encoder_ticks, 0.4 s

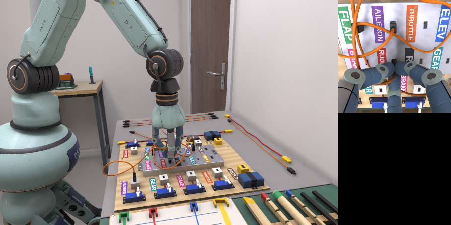R joints 34 28 106 7 39 -8, 388 -269 57, 1 0 -100, 85 -52 1, 1, tips 0 -9 147, 8 4 147, -7 4 146. Torso joints 270. Base. Camera 302 -831 367, 15 94 -31, 98 -17 -4
2431,2367,3251,2130,2495,1962,1,0,-9,147,8,4,147,-7,4,146,270,0,0,2048

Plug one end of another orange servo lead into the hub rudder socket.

2430,2379,3249,2131,2485,1977,0,0,-4,146,4,3,145,-7,6,148,270,0,0,2048
